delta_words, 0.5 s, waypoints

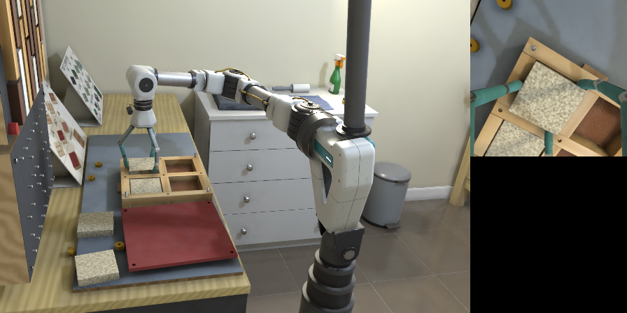R -265 713 1402, 0 100 0, 97 0 24, 105, tips 0 -56 200, 52 31 199, -53 31 200. Base. Camera 784, 3 43 90, 100 -7 0

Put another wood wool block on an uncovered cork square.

R left 4 down 4 near 1 open 3t500498500i500500500m499500500 B500500500
